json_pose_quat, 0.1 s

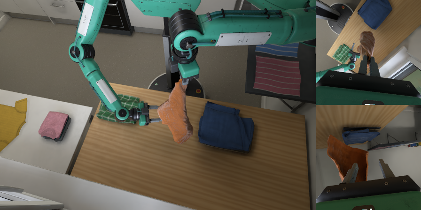R 505 42 1003, -35 87 -34, -93 -38 0, 60. L 538 162 1420, 0 1 -100, 86 50 1, 8. Base. Camera 896 216 1984, -40 -19 -90, -24 97 -9
{"right": {"position": [0.505, 0.042, 1.003], "rotation": [0.320, -0.680, 0.457, 0.475], "gripper": 0.060}, "left": {"position": [0.538, 0.162, 1.420], "rotation": [0.001, -0.498, -0.867, -0.007], "gripper": 0.008}, "base": [0.000, 0.000, 0.000]}

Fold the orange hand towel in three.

{"right": {"position": [0.499, 0.060, 1.000], "rotation": [0.321, -0.681, 0.457, 0.474]}, "left": {"position": [0.539, 0.162, 1.421], "rotation": [0.001, -0.499, -0.867, -0.007], "gripper": 0.009}}
